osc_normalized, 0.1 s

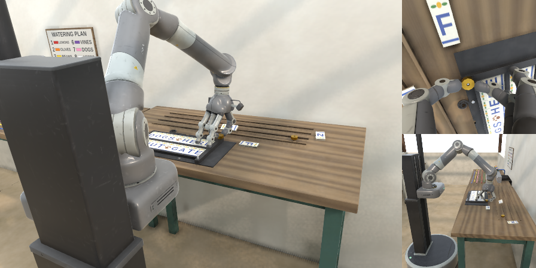R 606 1 889, -12 4 -99, -95 28 12, 25, tips 0 -27 158, 30 95 176, 0 21 160, -30 95 176. Base. Camera -440 -504 1382, 80 46 -38, 47 -88 -6

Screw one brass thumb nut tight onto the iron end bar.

[0.002, -0.001, 0.002, 0.000, 0.002, 0.146, 0.66, 0.000, 0.000, 0.000, 0.000, 0.000, 0.000, 0.000, 0.000, 0.000, 0.000, 0.000, 0.000, 0.000, 0.000, 0.000]
